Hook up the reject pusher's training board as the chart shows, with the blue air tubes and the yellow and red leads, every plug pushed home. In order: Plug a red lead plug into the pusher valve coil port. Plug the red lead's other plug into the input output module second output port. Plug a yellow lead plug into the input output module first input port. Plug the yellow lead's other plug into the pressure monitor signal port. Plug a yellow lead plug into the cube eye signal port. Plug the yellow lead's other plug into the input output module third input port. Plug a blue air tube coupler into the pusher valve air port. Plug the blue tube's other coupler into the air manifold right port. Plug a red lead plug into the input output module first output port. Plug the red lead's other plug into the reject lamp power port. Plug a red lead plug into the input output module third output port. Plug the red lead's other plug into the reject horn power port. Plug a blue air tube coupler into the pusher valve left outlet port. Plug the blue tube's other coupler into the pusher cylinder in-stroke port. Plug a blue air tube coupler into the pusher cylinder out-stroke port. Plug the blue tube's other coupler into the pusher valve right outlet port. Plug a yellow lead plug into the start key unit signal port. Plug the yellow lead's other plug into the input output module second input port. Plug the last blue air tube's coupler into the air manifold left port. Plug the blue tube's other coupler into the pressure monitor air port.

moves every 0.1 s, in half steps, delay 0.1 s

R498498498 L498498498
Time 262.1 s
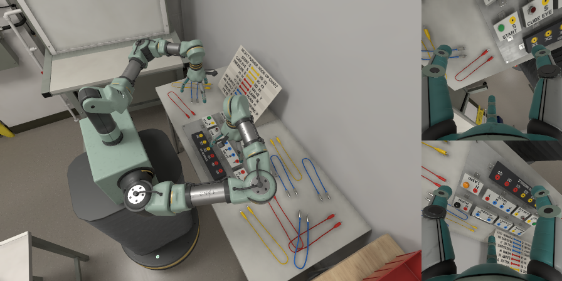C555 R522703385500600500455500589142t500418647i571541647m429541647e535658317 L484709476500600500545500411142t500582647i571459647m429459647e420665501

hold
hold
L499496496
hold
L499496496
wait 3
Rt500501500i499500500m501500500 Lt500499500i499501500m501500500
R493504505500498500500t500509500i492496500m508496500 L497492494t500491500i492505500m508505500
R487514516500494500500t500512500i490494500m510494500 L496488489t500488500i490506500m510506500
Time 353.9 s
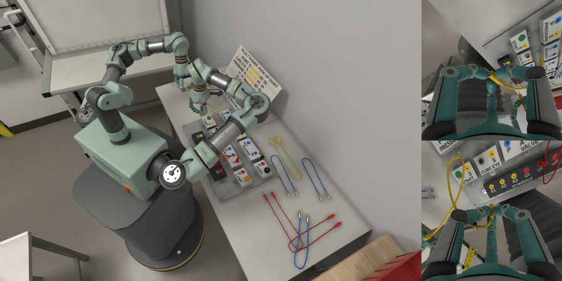C555 R489707436500600500450500414006t500489645i509505645m490505644e540651388 L468709477504596472593507536012t500515631i512493631m489494631e396664487

R493628497 L493550497
R493616497 L495542497
R495590497 L495528497
R497566496 L497514496
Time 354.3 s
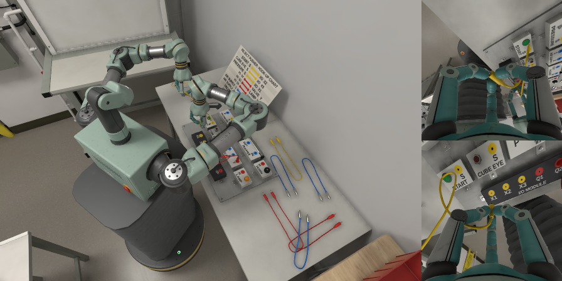C555 R488728436500600499450499414006t500489645i509505645m490505644e542665391 L467718477504596472593507536012t500516631i512493631m489494631e395669488

R499538496502500500500
R500520498
hold
hold
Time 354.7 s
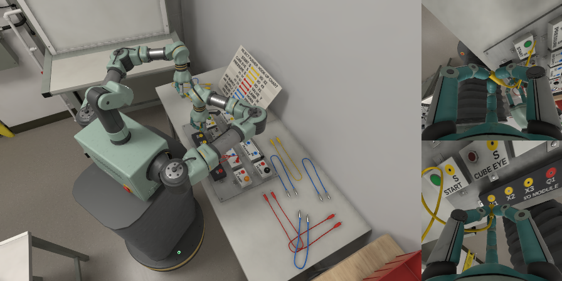C555 R488737436500600500450500414006t500489645i509505645m490505644e542671391 L467720477504596472593507536012t500516631i512493631m489494631e394671488

hold
hold
hold
L499498496
R497496496
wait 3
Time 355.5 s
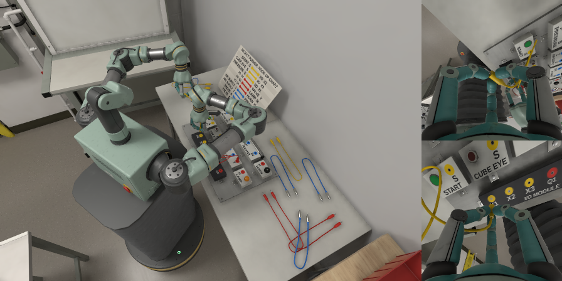C555 R488737435500600500450500414006t500489645i509505645m490505644e542671391 L467720477504596472593507536012t500516631i512493631m489494631e394671488

hold
R500506498
R500514498
R502522498
R502524498
R502520498
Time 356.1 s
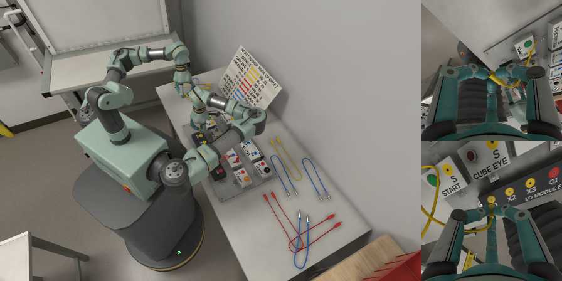C555 R488739435500600500450500414006t500489645i509505645m490505644e542672392 L467720477504596472593507536012t500516631i512493631m489494631e394671488

R500516498
R498512498
R495510497
R495508497
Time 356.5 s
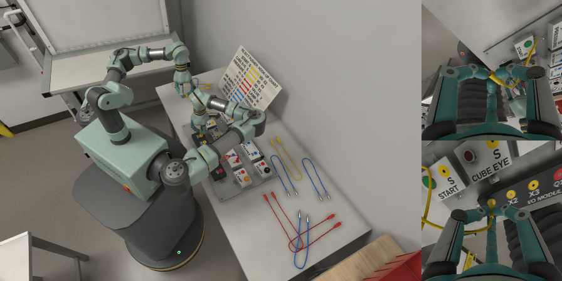C555 R488743436500600500450500414006t500489645i509505645m490505644e542675392 L467720477504596472593507536012t500516631i512493631m489494631e394671488

R495508497
R498508498
R500508498
Rm529484475
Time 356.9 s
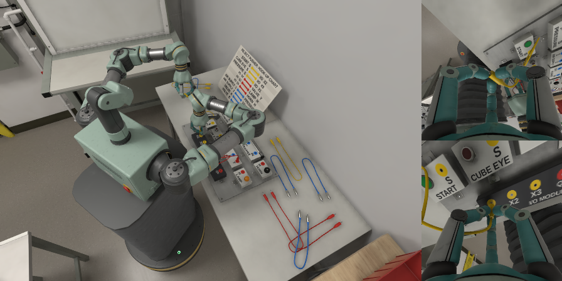C555 R487744435500600500450500414006t500489645i509505644m490505644e542676392 L467720477504596472593507536012t500516631i512493631m489494631e394671488

hold
hold
R499508496
R499514496
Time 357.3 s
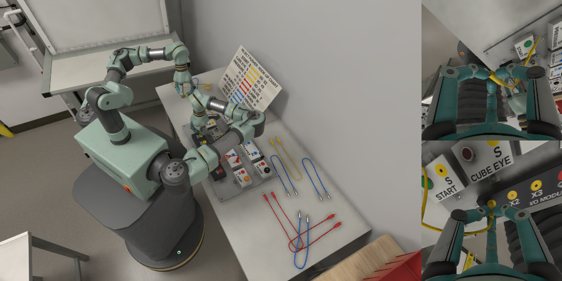C555 R487744436500600500450500414006t500489645i509505644m490505644e542676392 L467720477504596472593507536012t500516631i512493631m489494631e394671488

R499520496
R500520498
R499522496
R499526496
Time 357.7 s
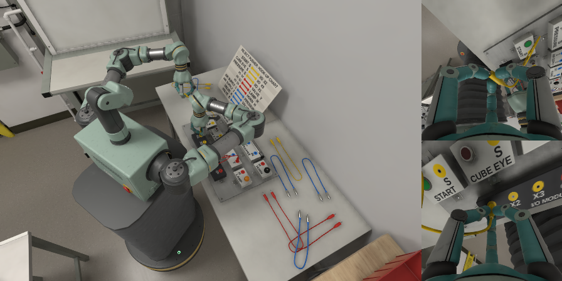C555 R488746436500600501450501414006t500489645i509505644m490505644e542677392 L467720477504596472593507536012t500516631i512493631m489494631e394671488

hold
Rt500524484i471484476m528484477
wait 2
R499508496
R497500496t500518489i477487483m522487484
R497498496t500506497i491495496m508495496
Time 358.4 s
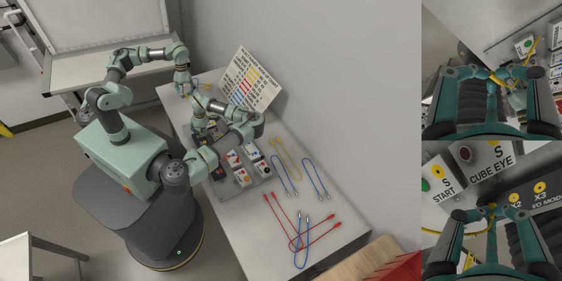C555 R488747436500600501450501414006t500489645i509505644m491506644e542678392 L467720477504596472593507536012t500516631i512493631m489494631e394671488

R497498496t500499500i501500500m500501500
Rt500498500i501501500m499501500
Rt500498500i502501500m498501500
Rt500497500i503502500m497502500
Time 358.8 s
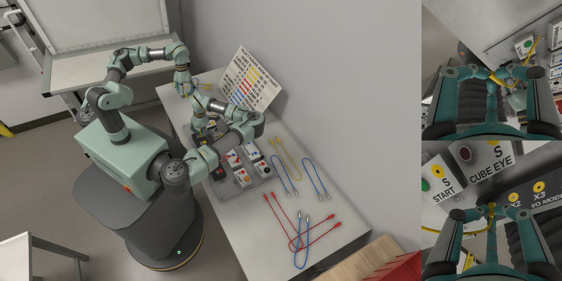C555 R488747436500600500450500414011t500486645i512506645m489507645e542678392 L467720477504596472593507536012t500516631i512493631m489494631e394671488

Rt500493501i506504501m493504501
Rt500492501i506504501
Ri505503501m495503501
Rt500498500m498501501
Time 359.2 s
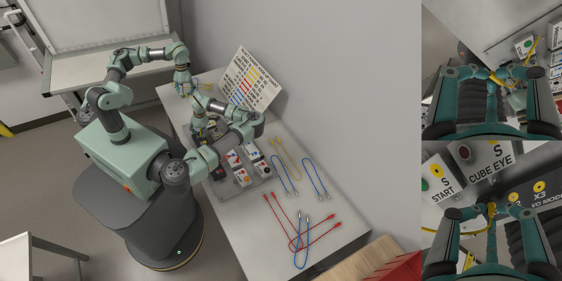C555 R487747436500600500450500414025t500479646i517510646m483510645e542678392 L467720477504596472593507536012t500516631i512493631m489494631e394671488

Rm499501501
R500496498
R500492498
R500480498
R500466498
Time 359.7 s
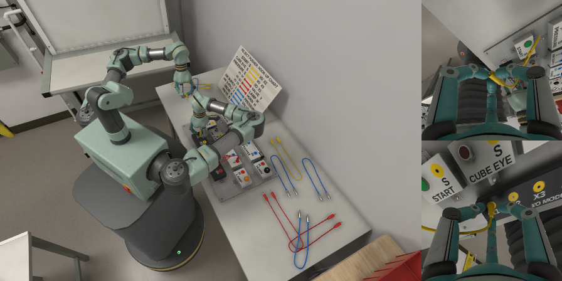C555 R487747436500600500450500414028t500478646i519511646m481511646e542678392 L467720477504596472593507536012t500516631i512493631m489494631e394671488

R499442496
R499420496
R500392498
R500372500500498502500
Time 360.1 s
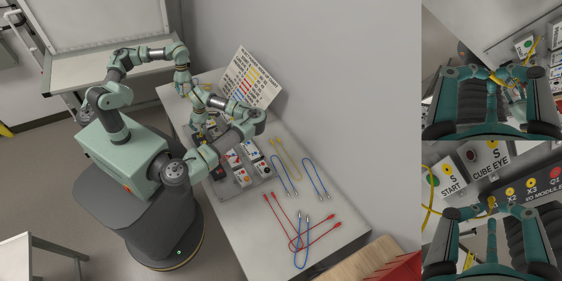C555 R487737435500600500450500414028t500478646i519511646m481511647e542672392 L467720477504596472593507536012t500516631i512493631m489494631e394671488

R498358502505492505500
R499358506514484508500
R498372511527470514500
R498392513538458520500
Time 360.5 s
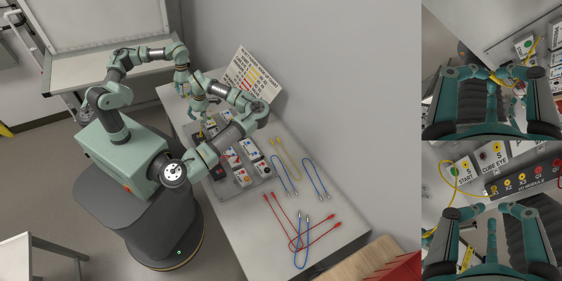C555 R487715437497600505454503411028t500478646i519511646m481511647e542659389 L467720477504596472593507536012t500516631i512493631m489494631e394671488

R498414514550448522500
R499428516558444521500
R499442516564442518500
R497452517567442515500
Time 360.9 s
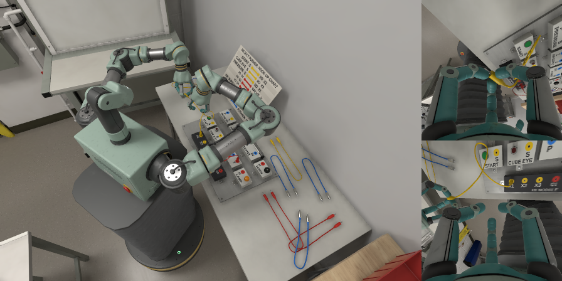C555 R486700440481594529480525405028t500478646i519511646m481511647e548657379 L467720477504596472593507536012t500516631i512493631m489494631e394671488

R495460519573444510500
R494468521576448507500
R494474523580452503500
R494480525583456498500
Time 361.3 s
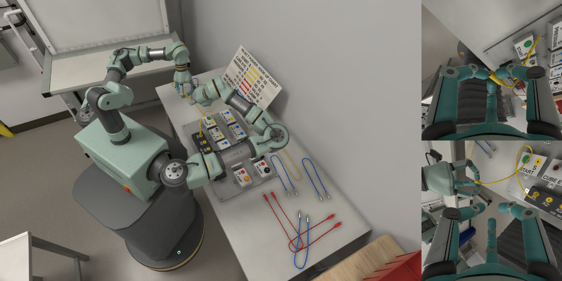C555 R485693445462574555506561421028t500478646i519511646m481511647e556667367 L467720477504596472593507536012t500516631i512493631m489494631e394671488

R491488528586462493500
R487498533588466491500
R482512540586472491500
R479528546582478490500
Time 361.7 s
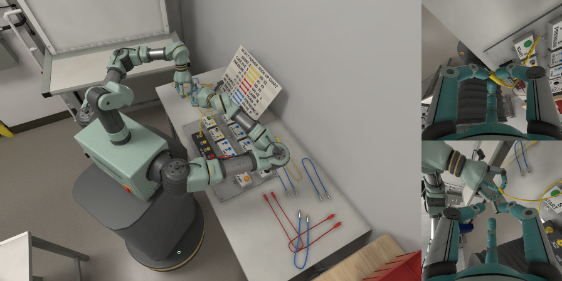C555 R484691451449544574523590462028t500478646i519511646m481511647e559684358 L467720477504596472593507536012t500516631i512493631m489494631e394671488

R473556555563486491500
R466582561542492495500
R465596557
R469596544508498499500
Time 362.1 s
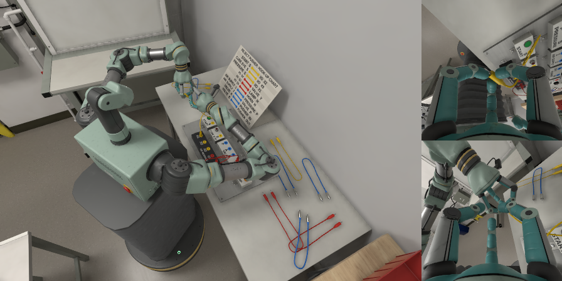C555 R479700460444520581529596497028t500478646i519511646m481511647e555703358 L467720477504596472593507536012t500516631i512493631m489494631e394671488

R480580526504500499500
R490562510
R496538501
hold
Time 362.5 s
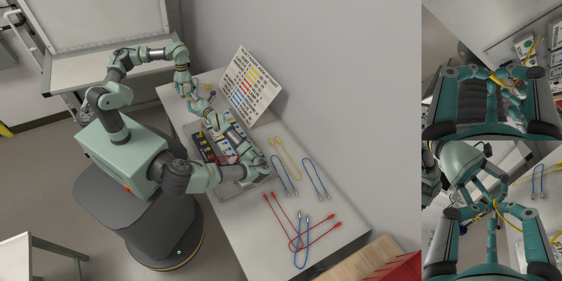C555 R476713465444518581529596500028t500478646i519511646m481511647e549715361 L467720477504596472593507536012t500516631i512493631m489494631e394671488

hold
R498500498
hold
hold
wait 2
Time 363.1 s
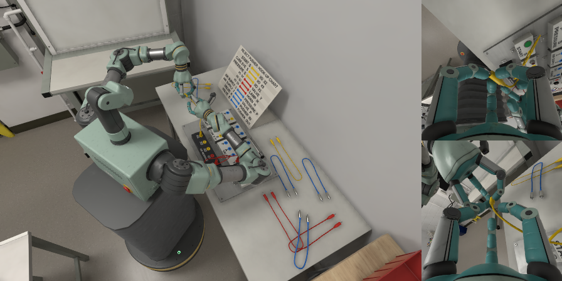C555 R476715465444518581529596499028t500478646i519511646m481511647e548717360 L467720477504596472593507536012t500516631i512493631m489494631e394671488

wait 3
R495496497
hold
hold
R498498498
hold
R498498500
R491500508498500498500
R485502519495500497500e493490532
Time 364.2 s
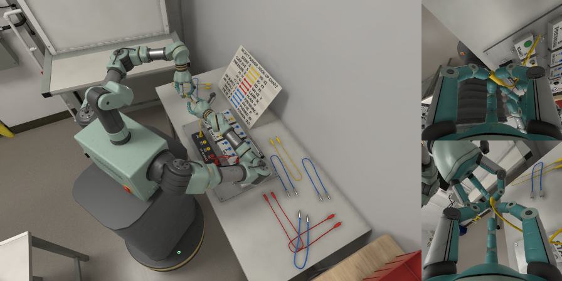C555 R476715465444518581529596499028t500478646i519511646m481511647e548717360 L467720477504596472593507536012t500516631i512493631m489494631e394671488

R477506532e487492545
R472506539495502497500
R473506535
R478504526
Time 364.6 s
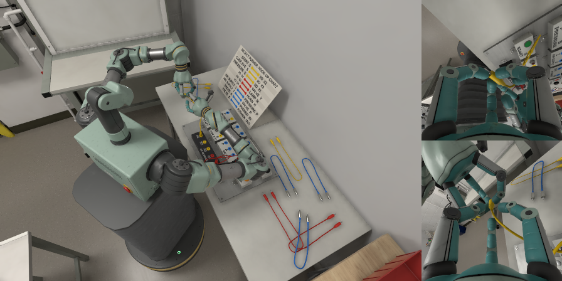C555 R473716470444520580530595497028t500478646i519511646m481511647e547716366 L467720477504596472593507536012t500516631i512493631m489494631e394671488

hold
hold
Lt500494496m500505498
R498498498t500503501i498499501m503498500
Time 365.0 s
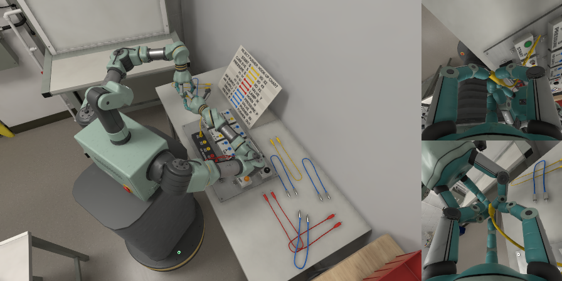C555 R471717473445521581531595496028t500478646i519511646m481511647e544718370 L467720477504596472593507536012t500515631i512493631m489494631e394671488

Rt500511501i491495501m509494500
Rt500506498i492496497m508495496 Li497506497
Rt500503500i499498500m502499500 Li496507496m501505497
Rt500503499i498498499m502499499 Lt500492495i498506497m500505498
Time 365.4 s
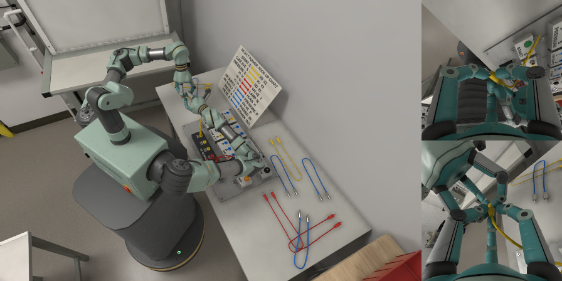C555 R471717473445521581531595496014t500485647i512508646m487507646e544718370 L467720477504596472593507537012t500516631i512493631m489494631e394671488

Rt500513495i487492493m513493494 Lt500493496i498505498m499504499
Rt500517491i481489488m519489488
Rt500513493i484490490m514491491
Rt500515492i482488488m517489489
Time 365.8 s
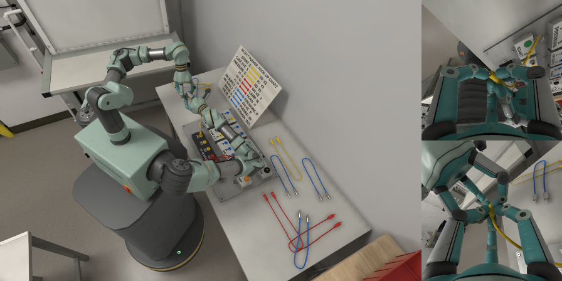C555 R471717473445521581531595496008t500488646i510507645m491506645e544718370 L467720477504596472593507536012t500516631i511493631m489494631e394671488

Rt500518490i479487485m520488486
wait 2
Ri479486485 Lt500496498i499503499m500502500
Lt500500499i499500500m501500500
Lt500501500i501499500m499499500
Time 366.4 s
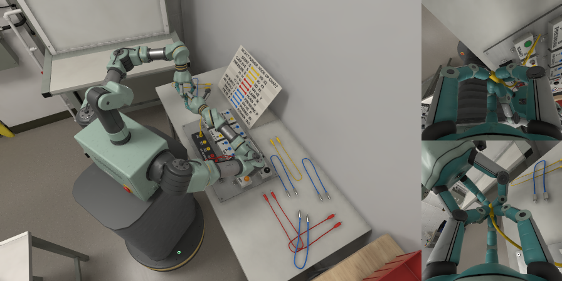C555 R471717473445521581531595496007t500488646i510507645m491506645e544718370 L467720477504596472593507536012t500516632i511493631m489494631e394671488

Lt500503500i503499500m497499500
Lt500504500i504499500m496498500
Lt500505500i507497500m493497500
Lt500503500i507497501m493496501
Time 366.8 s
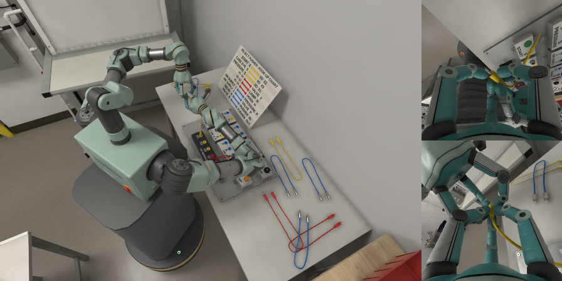C555 R471717473445521581531595496007t500488646i510507645m491506644e544718370 L467720477504596472593507536018t500519632i513492631m487492631e394671488

Li505498501
Lt500500501i502499501m498499502
hold
R503496493 L496498503
R508494485 L490500512
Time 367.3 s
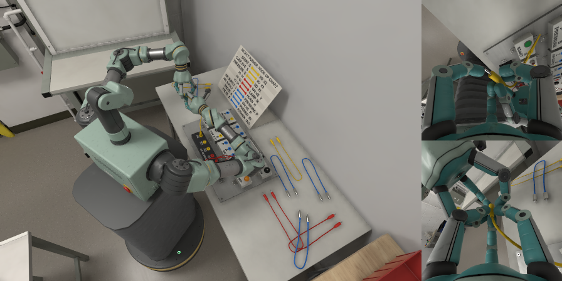C555 R471717473445521581531595496007t500488646i510507645m491506644e544718370 L467720477504596472593507536029t500522633i520489632m481489633e394671488

R521488468 L480504526
R534484452 L468508540
R553482440490502504500t500517490i480485485m518488486 L454510552502494502500
R571482439473506509500 L442510563503488504500
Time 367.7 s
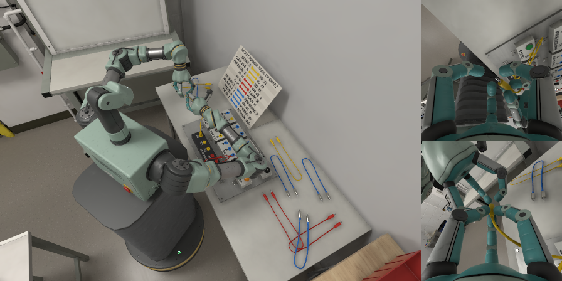C555 R474716469445521581531595496007t500488646i510507645m491506644e547717366 L464721481504596472593507536029t500522633i520489632m481489633e392671488

R581484450452512516500e552410450 L434506566505478507500
R581486462437518521500e544400472 L434504566506472509500
R575490477427526525500t500520488i477484482m522486484e532404495 L435502562508466511500
R571496486421532526500t500523485i474483478m524485480 L438500555508464511500
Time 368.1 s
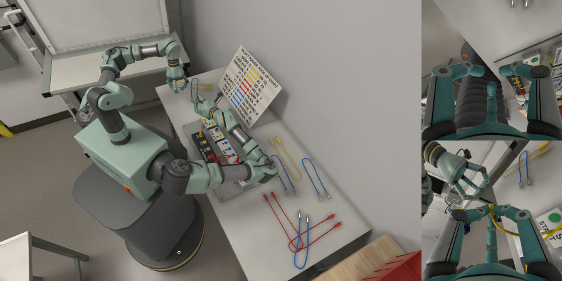C555 R486714461447534578523594474007t500488646i510506645m491505644e555705356 L455723492504596474589509546029t500522633i520489632m481489633e384670489

R566498493421538524500t500525483i472481475m527483477 L442498551508462511500
R564500497421542522500 L443496546508460511500
R561500500422548517500 L445496544510460509500
R559502502423552515500 L446496542510460509500
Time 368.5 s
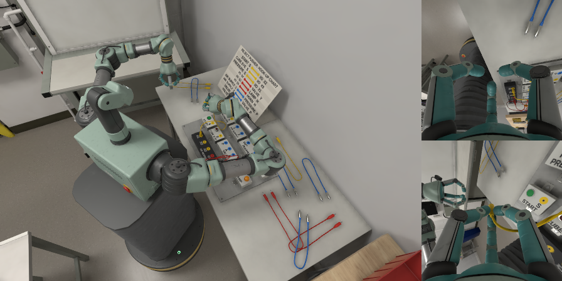C555 R498715459455560566501574433006t500489645i510506645m492505644e557691359 L445723501503598479576511564029t500522633i520489632m481489633e377669489

R558504504427558510500 L448496541510460509500
R556506509430560506500 L448494541510458509500
R557508511434564503500 L450494541510456509500
R557510513435568499500 L448494539510456509500
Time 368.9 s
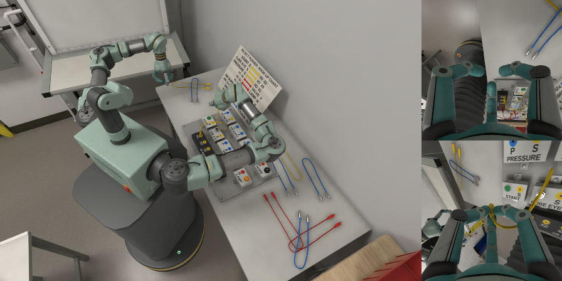C555 R509717460467582548471539413006t500489645i510506645m492505644e556680368 L436723509503599485559511580029t500522633i520489632m481489633e370669488

R557514513438570494500 L448494539510456509500
R557518515441572490500 L448494539511454506500
R560524516447572485500 L448494539511452506500
R560530518452570482500 L446494540513450506500
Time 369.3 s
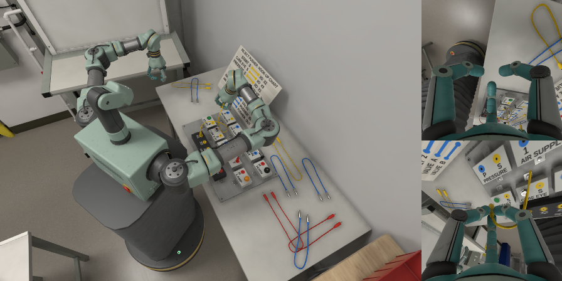C555 R519720461483595524438509422006t500489645i510506645m492505644e550670380 L428722516501600491535508593029t500522633i520489632m481489633e365668487

R560542518460560480500 L448494537513450504500
R556556517471544485500 L451494535511454504500
R542564511484528489500t500522485i474482478m524485480 L462494525509464503500
R527562504t501518489i479484483m519488485 L478494514504478501500
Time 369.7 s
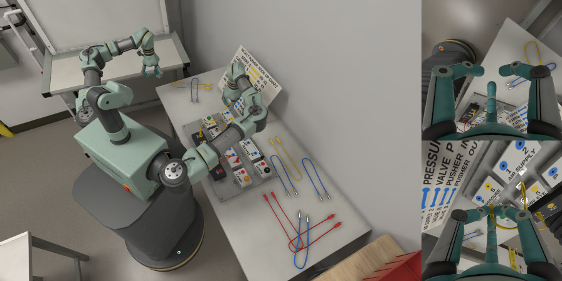C555 R529727464497600503414499448006t500489645i510506645m491505644e541667392 L419722523501600498508502600029t500522633i520489632m481489633e359669486

R512550500t501517490i481485485m518488487
R504530497
hold
hold
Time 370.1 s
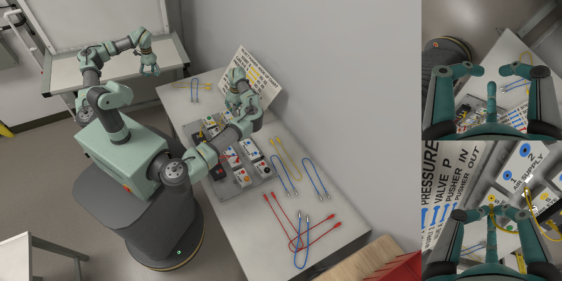C555 R532736465500600500411500453007t500488645i510506645m491505644e540672395 L416721526500600500498500600029t500522633i520489632m481489633e358669485

hold
R499498496
hold
hold
hold
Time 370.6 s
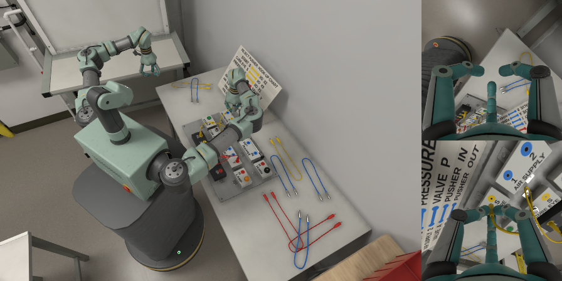C555 R532737465500600500412500453007t500488646i510506645m491505644e540672395 L416721526500600500498500600029t500522633i520489632m481489633e358669485

hold
R501498496
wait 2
R501504496496500501500
R501512496494500501500
R500520498492500499500
R500522498494500499500
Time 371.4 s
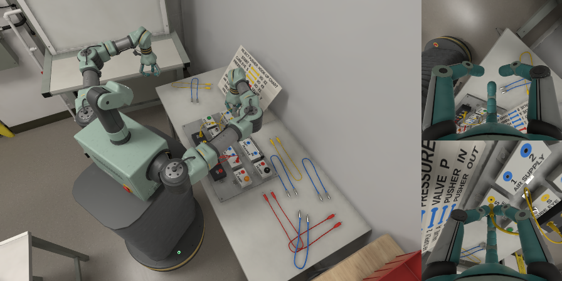C555 R533738465500600499412499453007t500488646i510506645m491505644e539672395 L416721526500600500498500600029t500522633i520489632m481489633e358669485

R500520498
R502518498498500500500
R500514498
R498510498
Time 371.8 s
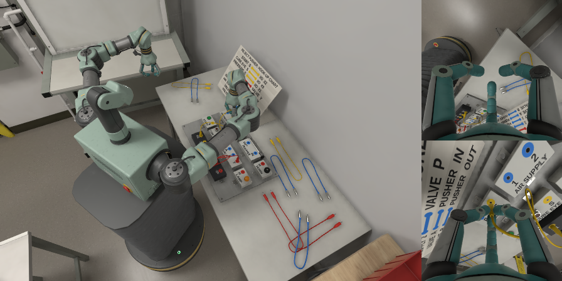C555 R533742465500600496412498453007t500488646i510506645m491505644e537674397 L416722526500600500498500600029t500522633i520489632m481489633e358669485

R496508499
R496506499
R499506496
R501506496
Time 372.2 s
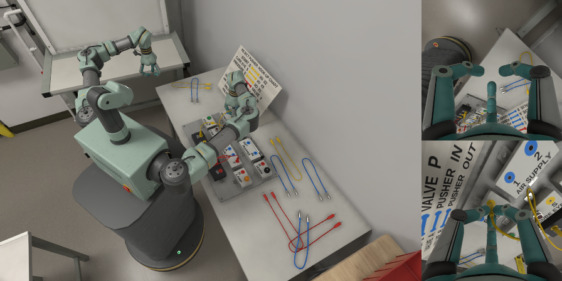C555 R532744466500600495412498453007t500488646i510506645m491505644e537676398 L416721526500600500498500600029t500522633i520489632m481489633e358669485

R501506494t501521487i477483481m521487484
Rt501523485i475481478m523486481
Rt501525483i472480475m526484478
Rt501525483
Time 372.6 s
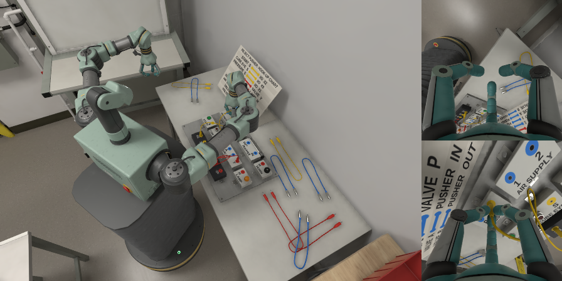C555 R532744466500600496412498453006t500488645i510505645m491505644e537676398 L416721526500600500498500600029t500522633i520489632m481489633e358669485

Rt501525484
Rt501525484
R499506496
R499512496
R499518496
R499520496
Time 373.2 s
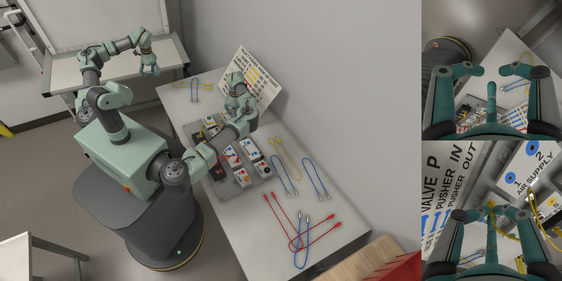C555 R532745466500600496412498453006t500488645i510505645m491505644e537676398 L416721526500600500498500600029t500522633i520489632m481489633e358669485

R499522494
R499526494
R501526494
R501524494
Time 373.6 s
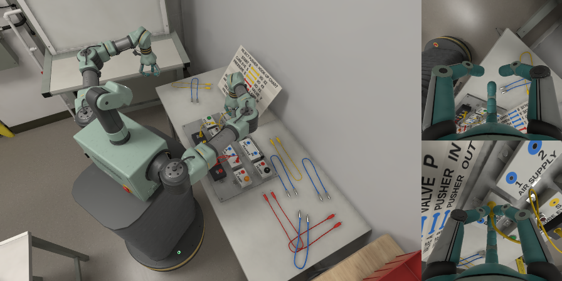C555 R532746466500600496412498453006t500488645i510505644m492505644e537677398 L416721525500600500498500600029t500522633i520489632m481489633e358669485

Ri471484476m527484477
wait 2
R501508494
R501500494t500519489i477486483m521487484
R501498494t500507497i492495496m508495496
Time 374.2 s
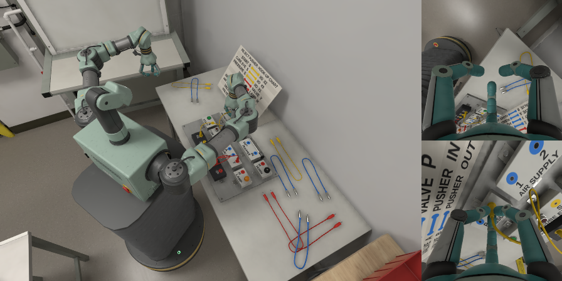C555 R532747466500600496412498453006t500489645i509507644m492505644e537678398 L416721526500600500498500600029t500522633i520489632m481489633e358669485

Rt500499500i501500500m500501500
Rt500498500i501501500m499501500
R499500494t500497499i502501499m498501499
Rt500496500i503502500m497501500
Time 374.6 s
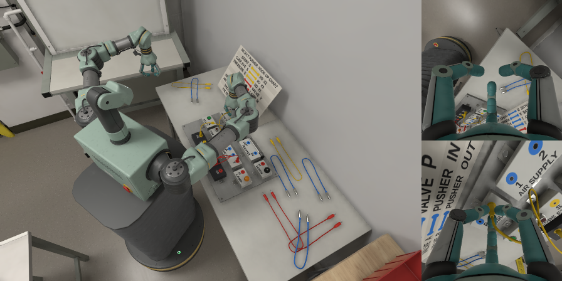C555 R532747466500600495412498453011t500486645i511508645m489507645e537677398 L416722526500600500498500600029t500522633i520489632m481489633e358669485

Rt500493501i507503501m493504501
Rt500493501m493504502
hold
Ri502501501
